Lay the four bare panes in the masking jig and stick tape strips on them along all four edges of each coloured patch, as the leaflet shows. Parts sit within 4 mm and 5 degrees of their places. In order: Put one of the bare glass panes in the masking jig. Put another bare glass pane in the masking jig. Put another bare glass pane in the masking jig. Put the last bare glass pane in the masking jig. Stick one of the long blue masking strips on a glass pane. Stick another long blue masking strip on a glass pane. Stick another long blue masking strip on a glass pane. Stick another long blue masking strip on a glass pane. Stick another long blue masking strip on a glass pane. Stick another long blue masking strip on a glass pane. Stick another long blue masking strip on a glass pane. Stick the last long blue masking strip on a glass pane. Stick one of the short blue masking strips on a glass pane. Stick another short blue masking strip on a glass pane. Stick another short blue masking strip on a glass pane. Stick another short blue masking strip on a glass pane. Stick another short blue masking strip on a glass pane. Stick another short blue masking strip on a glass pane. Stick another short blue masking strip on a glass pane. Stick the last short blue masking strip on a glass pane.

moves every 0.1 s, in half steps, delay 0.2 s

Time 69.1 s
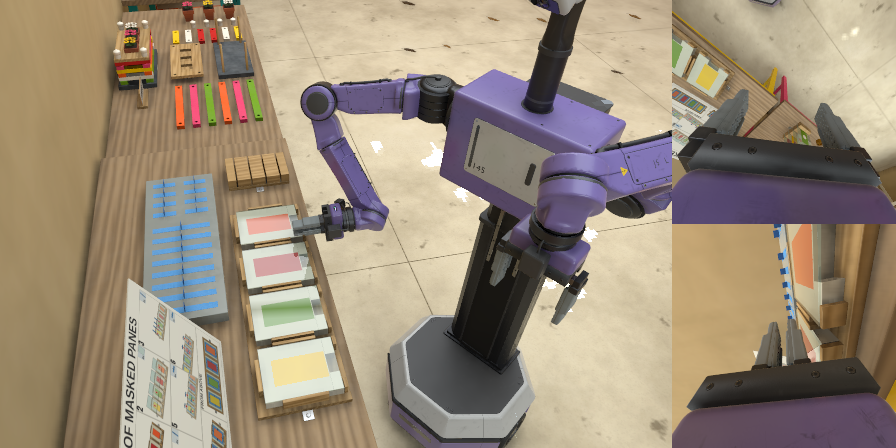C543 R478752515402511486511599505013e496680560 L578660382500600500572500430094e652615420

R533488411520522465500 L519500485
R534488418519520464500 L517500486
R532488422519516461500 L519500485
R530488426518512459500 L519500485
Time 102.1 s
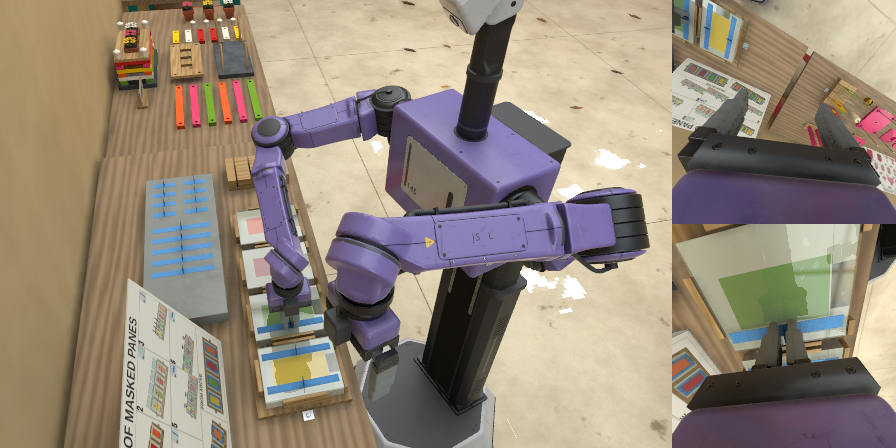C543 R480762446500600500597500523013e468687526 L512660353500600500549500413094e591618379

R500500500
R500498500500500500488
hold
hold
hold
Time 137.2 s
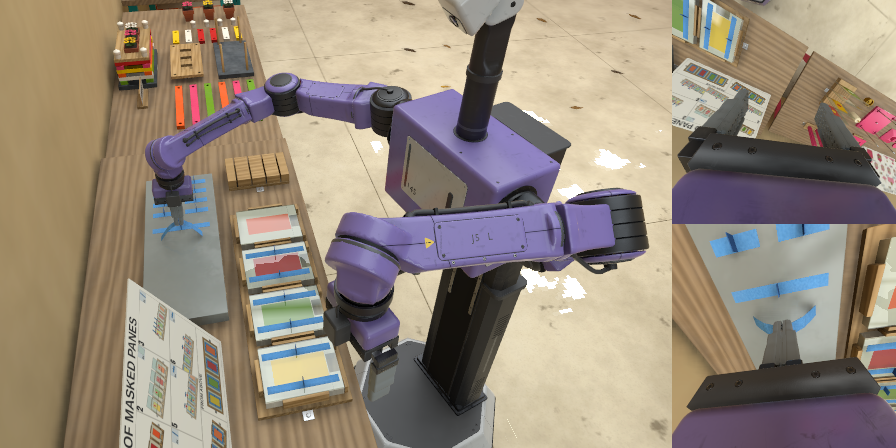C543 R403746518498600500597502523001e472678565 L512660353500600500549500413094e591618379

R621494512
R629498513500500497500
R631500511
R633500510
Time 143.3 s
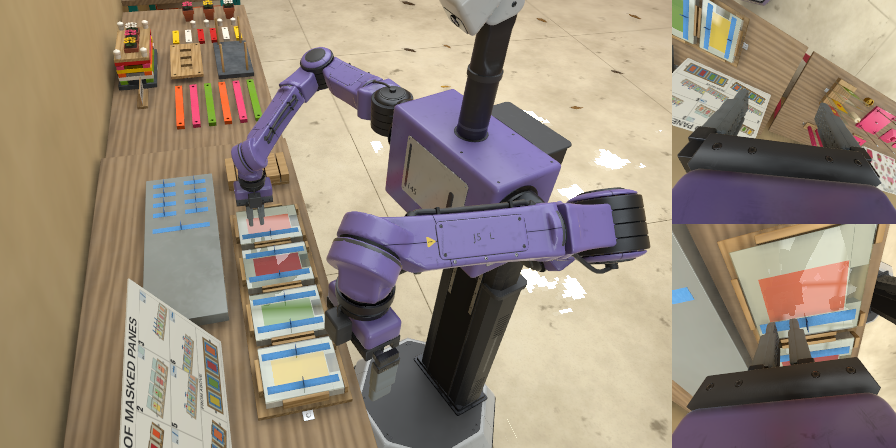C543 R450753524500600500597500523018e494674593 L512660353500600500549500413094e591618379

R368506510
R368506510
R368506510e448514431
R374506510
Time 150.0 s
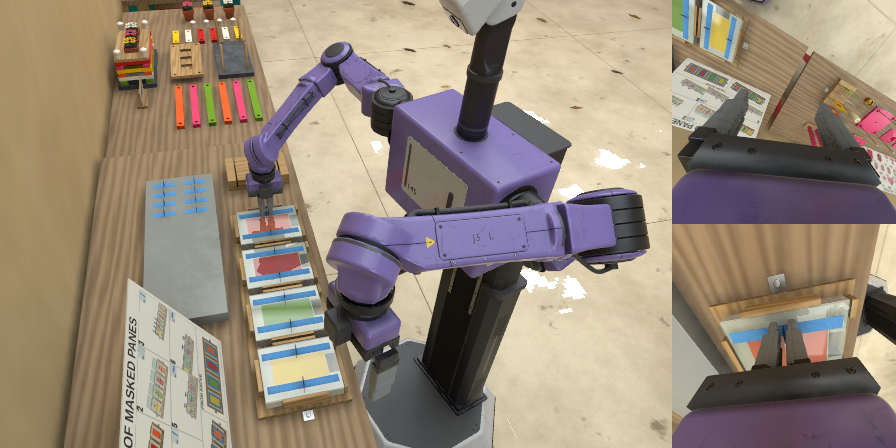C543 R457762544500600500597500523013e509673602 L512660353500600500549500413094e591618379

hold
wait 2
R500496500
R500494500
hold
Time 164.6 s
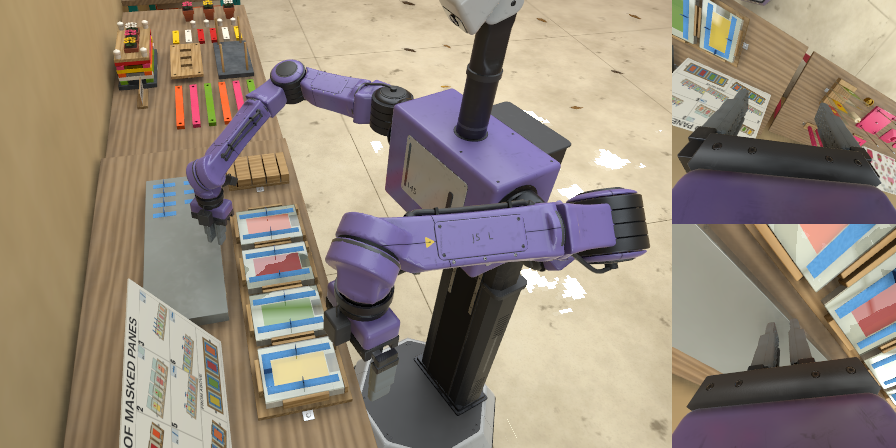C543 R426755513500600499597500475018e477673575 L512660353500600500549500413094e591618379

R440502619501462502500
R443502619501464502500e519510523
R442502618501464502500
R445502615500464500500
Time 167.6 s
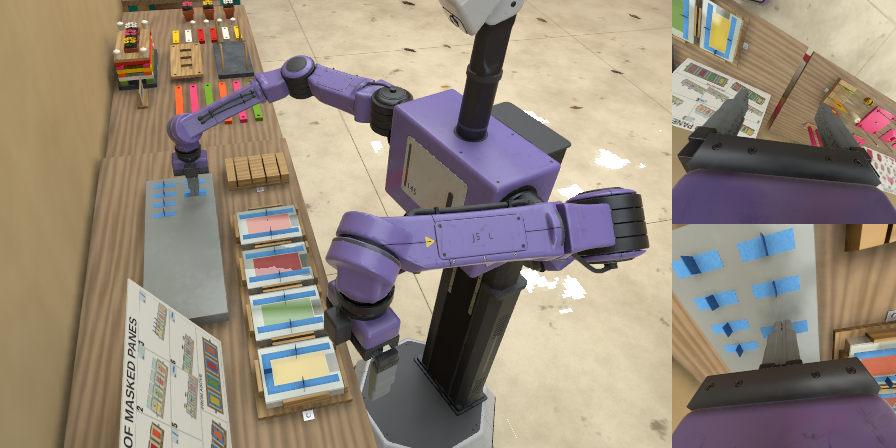C543 R405754556498600500598502520000e482674582 L512660353500600500549500413094e591618379

R577498398499534498500
R579500394499534498500
R579500391499536498500
R580500390499536498500
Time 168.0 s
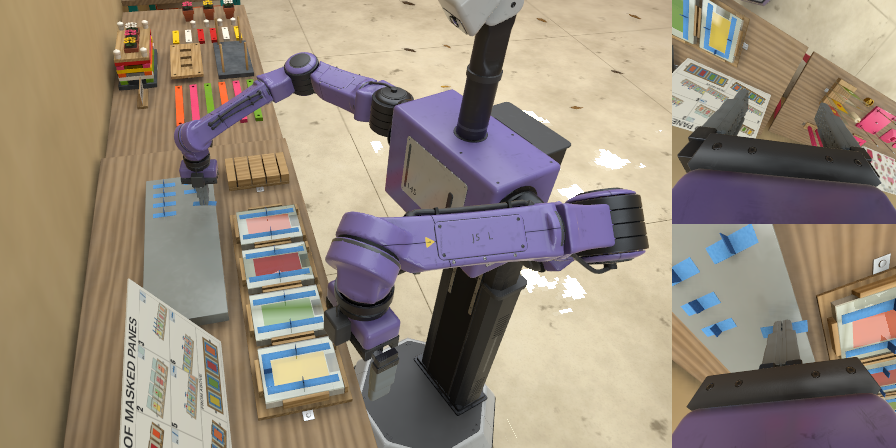C543 R416752541499600501600501503000e484673584 L512660353500600500549500413094e591618379

R580500390499536498500
R579500391499534498500e478502474 Le500498500
R579500391499534498500
R580500393500536500500
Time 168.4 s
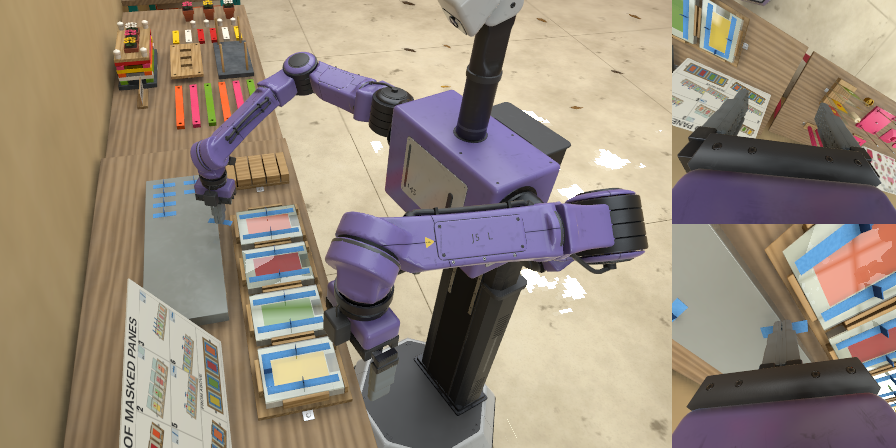C543 R432752519500600500598501479000e482672581 L512660353500600500549500413094e591618379

R580500393500536500500
R580498393500536500500e466498443
R579498391499536498500
R579500391499536498500
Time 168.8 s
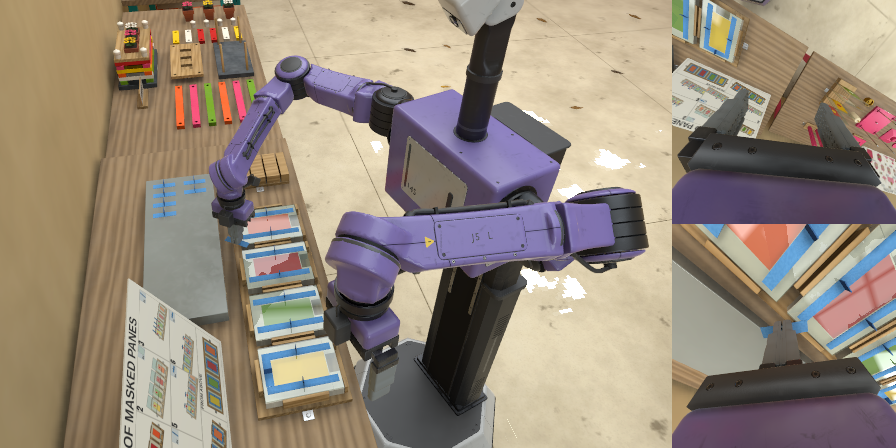C543 R446752500499600501591501458000e476672573 L512660353500600500549500413094e591618379

R577500392499534498500
R579500394499534498500e465496407
R580498393499536498500e471498402
R580498393500536500500e476500398
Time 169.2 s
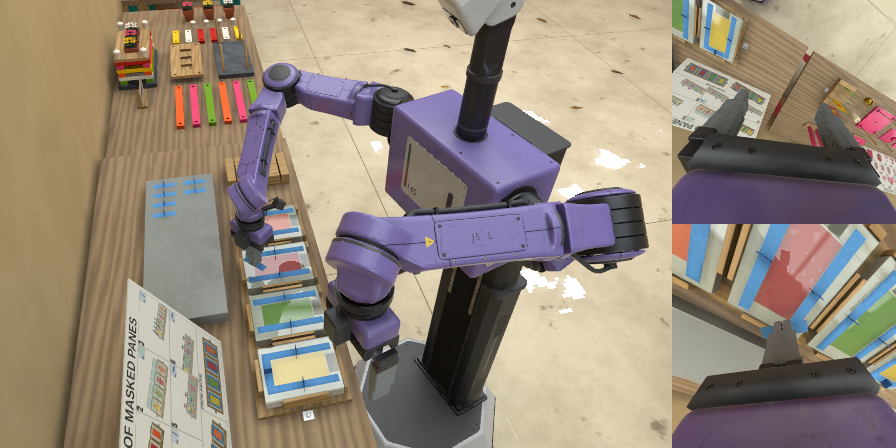C543 R460752481500600501580501440000e469670558 L512660353500600500549500413094e591618379

R580498393498536501500
R579498394498534501500
R577498392497536500500e499492382
R577498392499536498500e507498380
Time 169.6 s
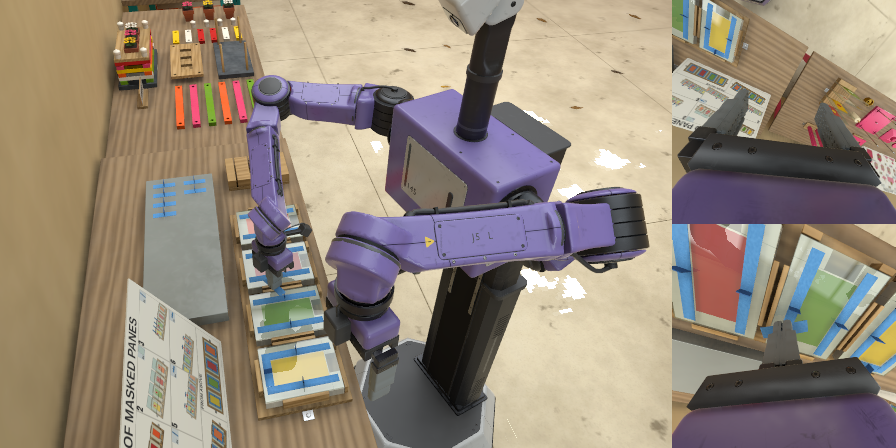C543 R474752462500600501565501424000e466669538 L512660353500600500549500413094e591618379

R579500391499536498500e516502381
R580500393498534501500e524500384
R579500394498534501500e534500384
R574498398497534500500e540498392
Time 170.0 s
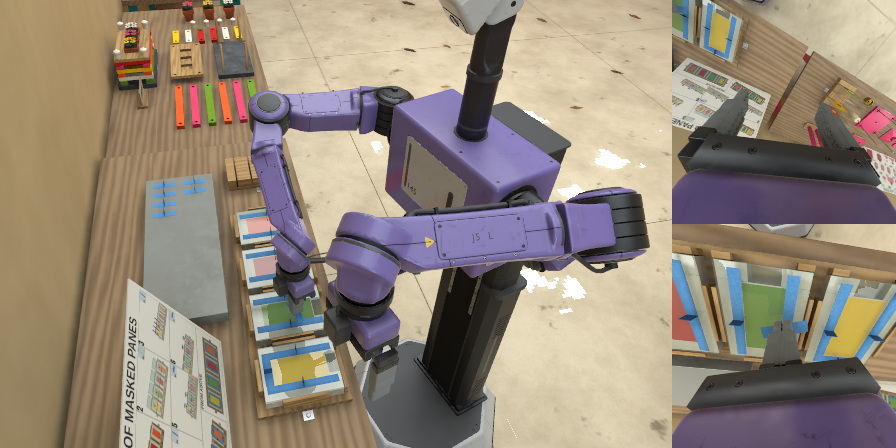C543 R487752443500600501547501412000e468669517 L512660353500600500549500413094e591618379

R567502406499532498500e544506402
R553518426497524500500
R536536450498516501500
R515546474498508501500
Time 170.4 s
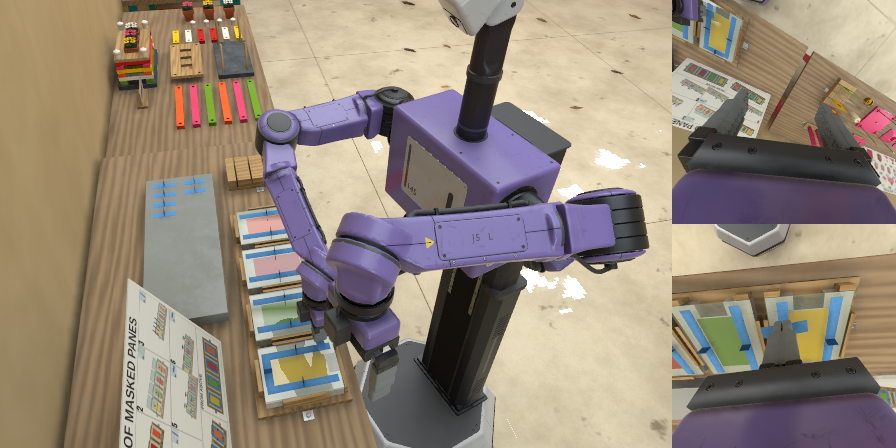C543 R499752427500600501530501405000e474669502 L512660353500600500549500413094e591618379

R505546491
R499530498
hold
hold
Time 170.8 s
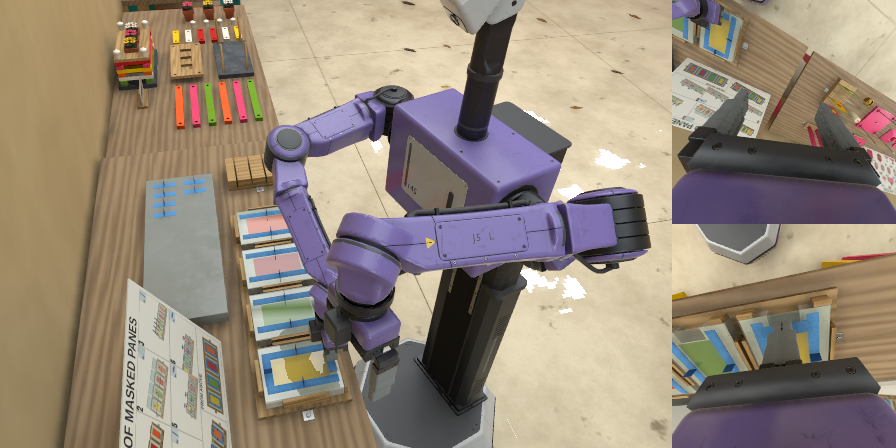C543 R504758421500600501523501403000e478673494 L512660353500600500549500413094e591617379

hold
R501502502
R501504502
R501506502499502498500
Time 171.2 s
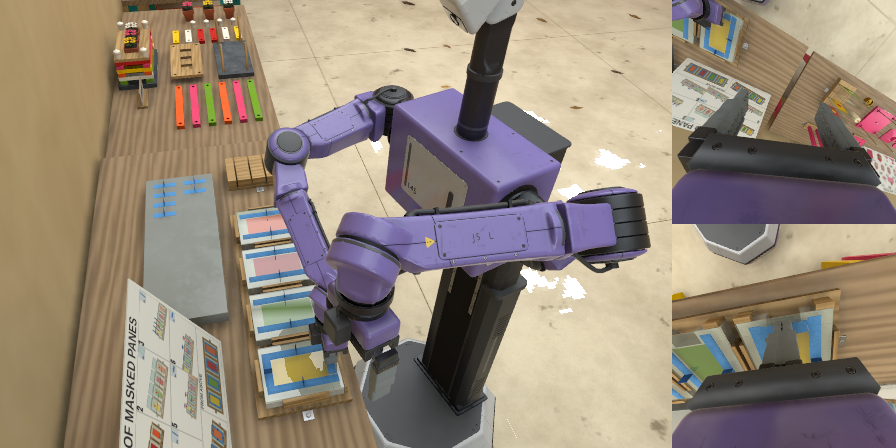C543 R504760421500600500523500403000e478674494 L512660353500600500549500413094e591617379

hold
R500504500
R501502502500500500513e498508504
R500502500
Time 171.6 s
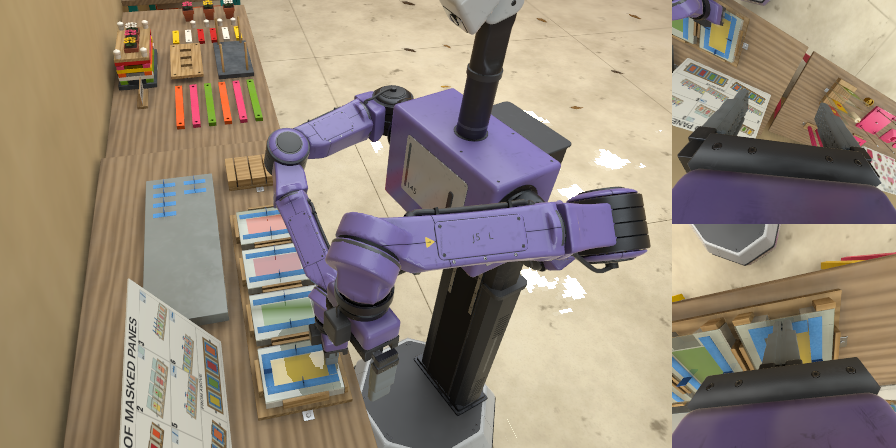C543 R504761421500600500522500403000e478674494 L512660353500600500549500413094e591617379

R500502500
R500504500
R501504502
R501504502
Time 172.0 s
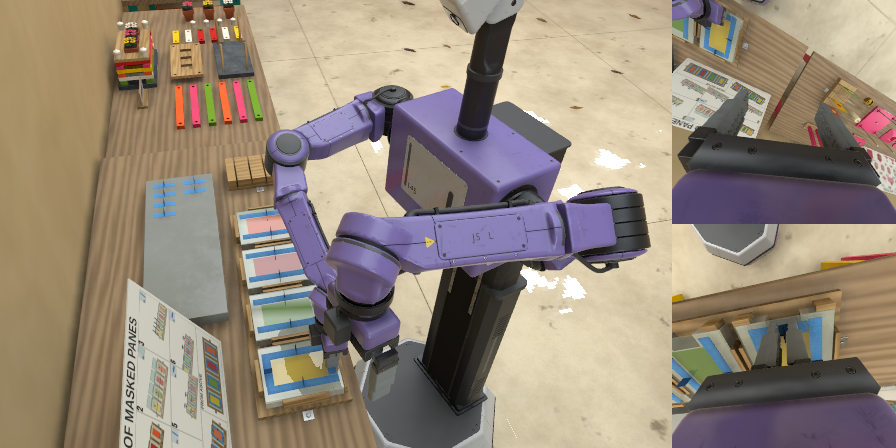C543 R504762421500600500523500403013e478675494 L512660353500600500549500413094e591617379

hold
hold
R500502500
R500498500500500500487
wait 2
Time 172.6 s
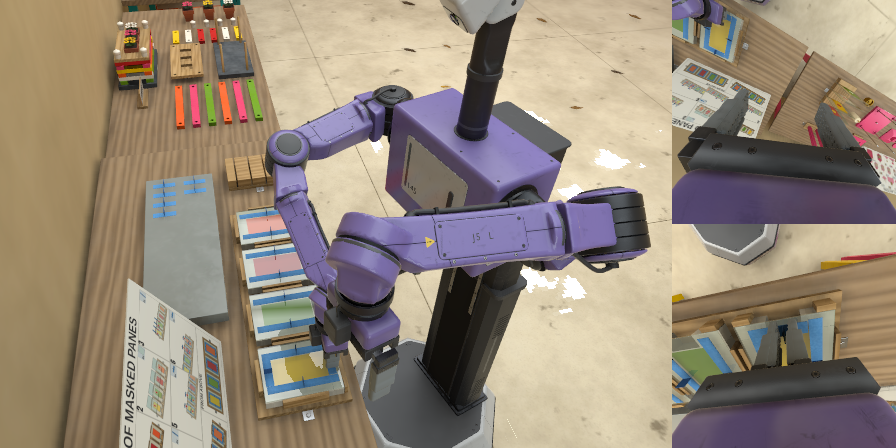C543 R504762421500600500523500403013e478675494 L512660353500600500549500413094e591617379

hold
hold
R500498500
R500496500
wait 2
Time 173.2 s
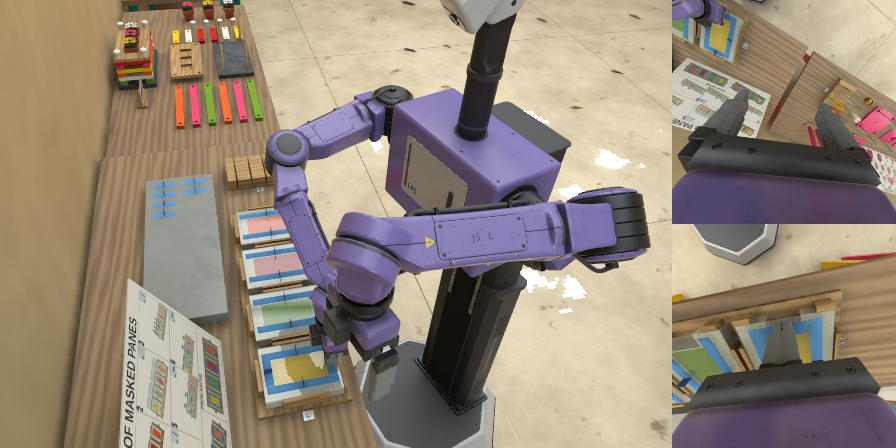C543 R504762421500600500522500403000e478675494 L512660353500600500549500413094e591617379

hold
R501498502
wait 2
R500502500
R500504500
hold
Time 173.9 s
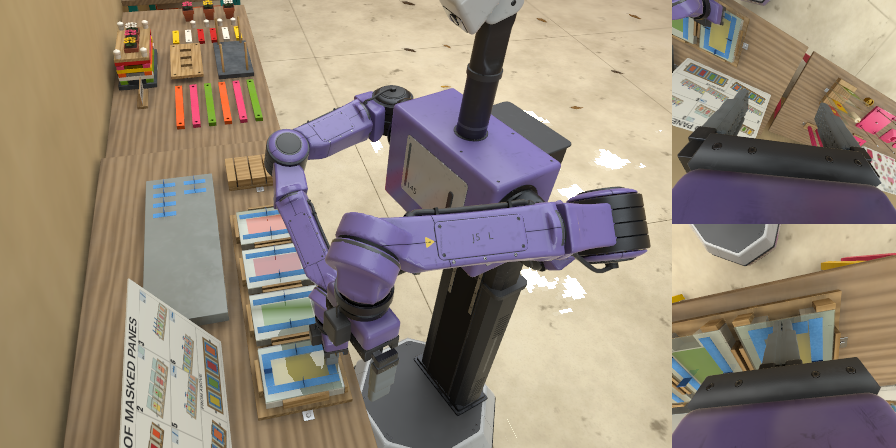C543 R505761421500600500523500403000e478675494 L512660353500600500549500413094e591617379

R500502500500500500518
hold
hold
hold
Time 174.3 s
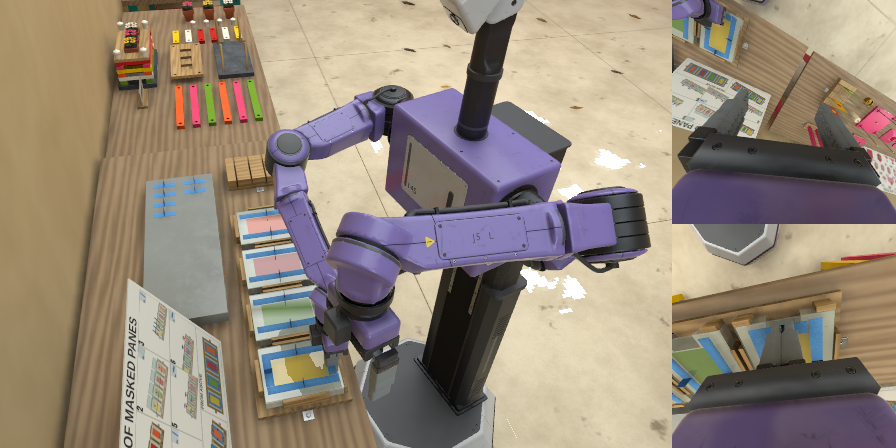C543 R505762421500600500522500403019e478675494 L512660353500600500549500413094e591617379

R500490500
R498472501
R494454508500498500500e489474515
R487450519500494500500e482474525
R472460541500488500500e473476546
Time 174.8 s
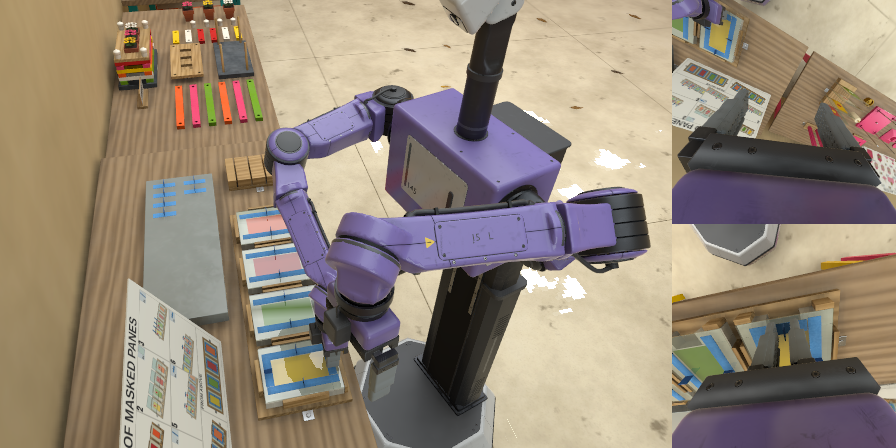C543 R504759421500600500523500403018e478674494 L512660353500600500549500413094e591617379

R455478565500480500500e464484566
R439494589500474500500e457492590
R430502601500468500500e457502608
R426502608500468500500e463504616
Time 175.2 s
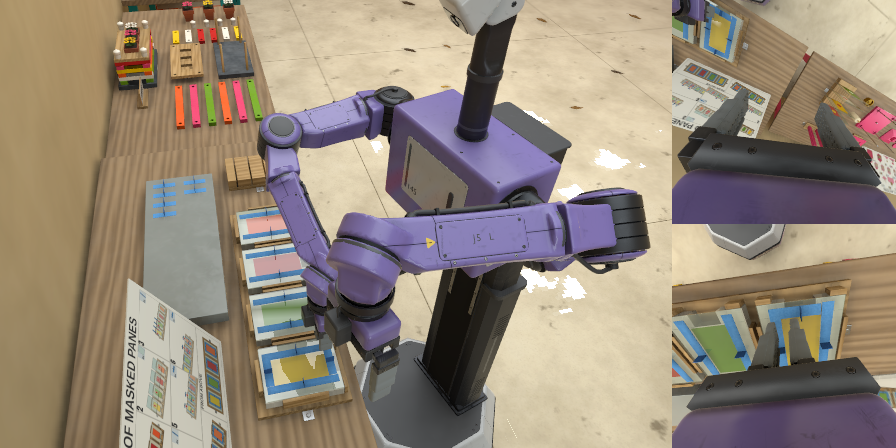C543 R498753431500600500533500406018e472669506 L512660353500600500549500413094e591618379

R424504609502466499500e471504619
R424502609503466500500e481500619
R424504609503466500500e490500617
R424502609501468502500e498506621
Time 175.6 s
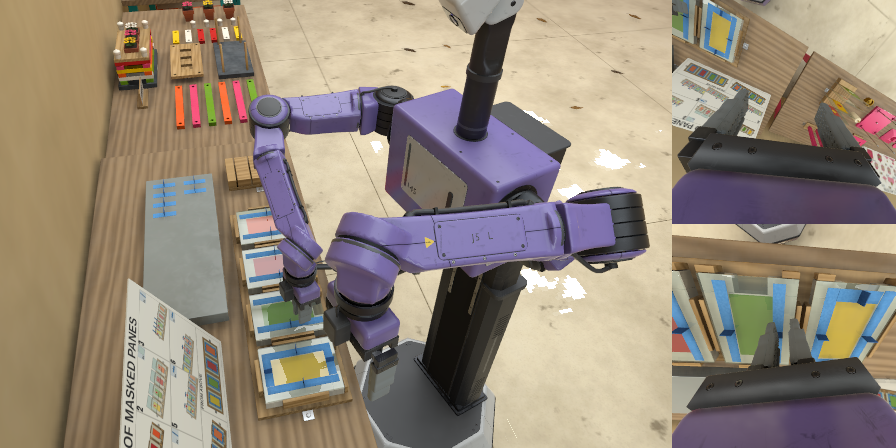C543 R486753447500600499549499413018e467670522 L512660353500600500549500413094e591618379

R424502609500468500500e508504617
R425504611502468499500e514506615
R424504609503466500500e522506609
R424504609503466500500e530508605
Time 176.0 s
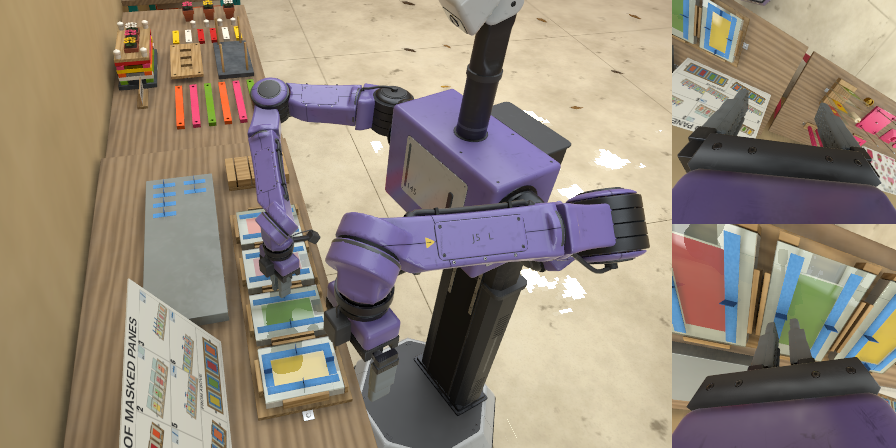C543 R471753469500600499567499426018e467670548 L512660353500600500549500413094e591618379

R424504609501466502500
R424502609501468502500
R424502609501468502500
R424502609500468500500
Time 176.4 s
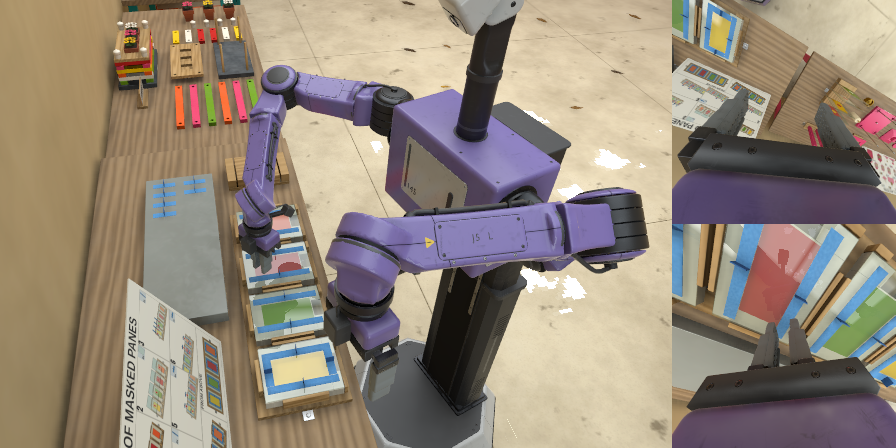C543 R458754488500600499581500441018e473672566 L512660353500600500549500413094e591618379

R424502609502466499500e541508562
R424504609502466499500e540508558
R426504608501466502500e537508548
R426502608501468502500
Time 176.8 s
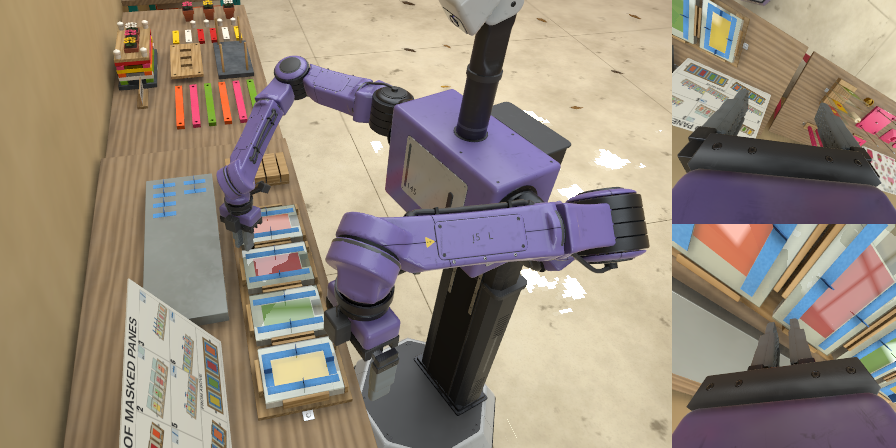C543 R446754505501600499590499457018e478672576 L512660353500600500549500413094e591618379

R426502608501468502500
R426502608501468502500
R424502609501466502500
R426502608500466500500
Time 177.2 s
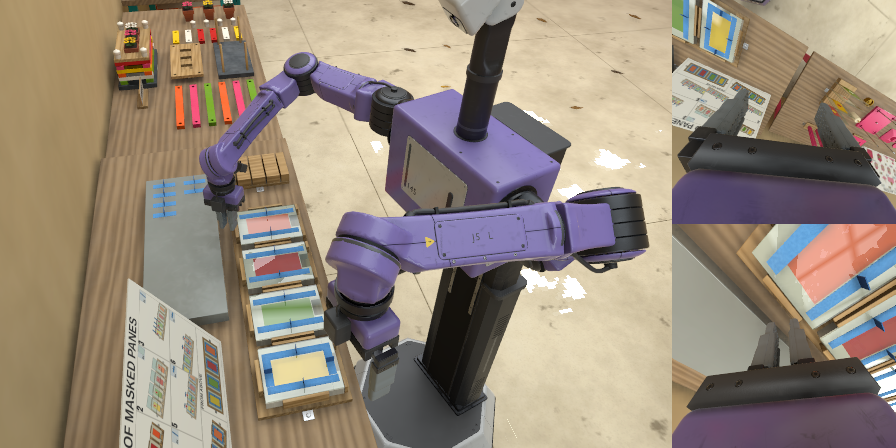C543 R431755526500600500598500478018e485673585 L512660353500600500549500413094e591618379

R424502609500466500500
R426502608500468500500
R424502606501468502500
R426502605501468502500
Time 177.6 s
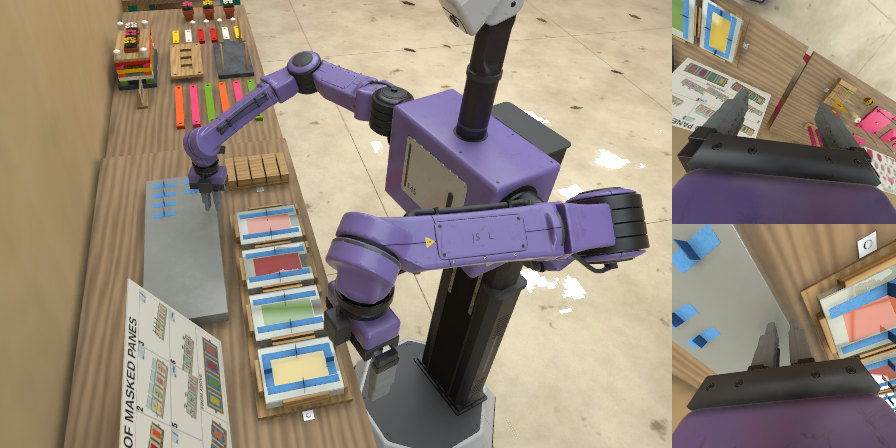C543 R419755543501600499600499496018e486673586 L512660353500600500549500413094e591618379

R430502601501468502500e480512475
R441502585501472502500e478516474
R455500565501480502500
R471500540501488502500
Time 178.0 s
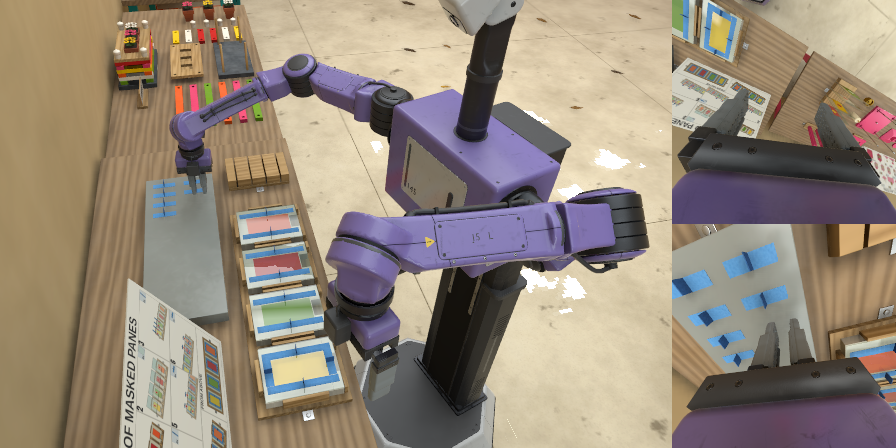C543 R405756564501600500599499517018e482674582 L512660353500600500549500413094e591618379

R486500517501494502500
hold
hold
R500500500
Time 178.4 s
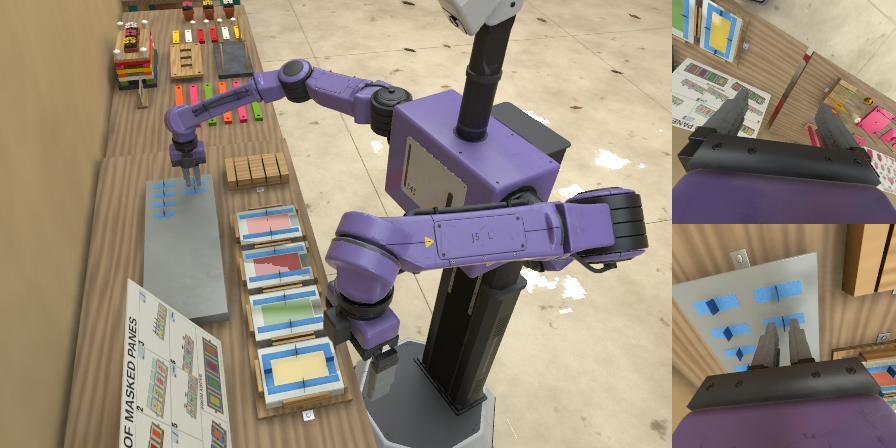C543 R401756569501600500597499523018e481676579 L512660353500600500549500413094e591618379

hold
R498506501
R500518500
R500528500
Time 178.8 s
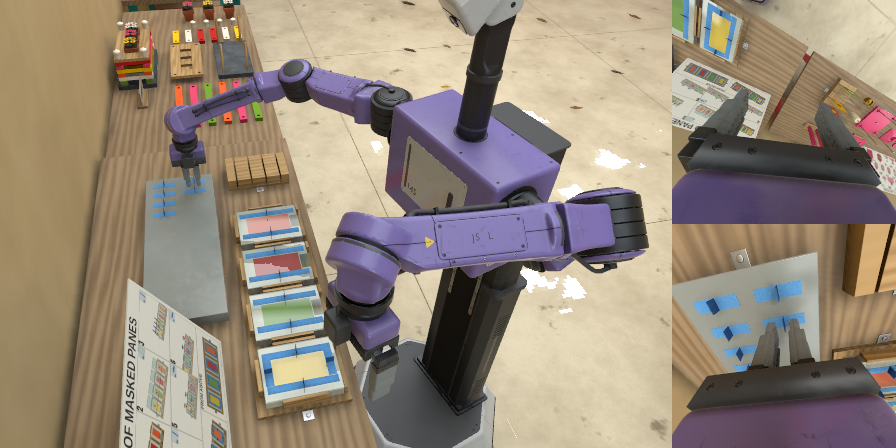C543 R401756569500600500597500523018e481676579 L512660353500600500549500413094e591618379

R500534500
R500526500
R500516500
R500506500500500503482
